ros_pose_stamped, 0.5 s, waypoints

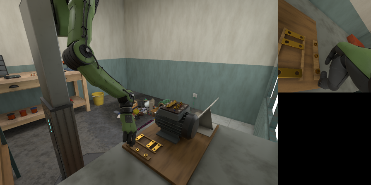R 50 -474 45, -18 4 -98, -46 -89 5, 12, tips 17 28 106, 18 66 108, 6 43 74, -10 40 66. Base. Camera -271 -861 469, 68 66 -32, 70 -72 -1
pose: {position: {x: 0.0500, y: -0.4739, z: 0.0446}, orientation: {x: 0.967, y: -0.237, z: -0.094, w: 0.001}}
gripper: {position: 0.0115}
thumb: {thumb_x: 0.0173, thumb_y: 0.0281, thumb_z: 0.1064}
index: {index_x: 0.0177, index_y: 0.0659, index_z: 0.1082}
middle: {middle_x: 0.0064, middle_y: 0.0434, middle_z: 0.0739}
ring: {ring_x: -0.0100, ring_y: 0.0401, ring_z: 0.0657}
base: {forward: 0.0000, left: 0.0000, turn_left: 0.000}

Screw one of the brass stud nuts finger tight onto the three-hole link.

pose: {position: {x: 0.0562, y: -0.4721, z: 0.0244}, orientation: {x: 0.966, y: -0.243, z: -0.091, w: -0.011}}
gripper: {position: 0.0113}
thumb: {thumb_x: 0.0180, thumb_y: 0.0283, thumb_z: 0.1064}
index: {index_x: 0.0177, index_y: 0.0660, index_z: 0.1082}
middle: {middle_x: 0.0063, middle_y: 0.0431, middle_z: 0.0733}
ring: {ring_x: -0.0100, ring_y: 0.0405, ring_z: 0.0652}
base: {forward: -0.0001, left: 0.0000, turn_left: 0.000}
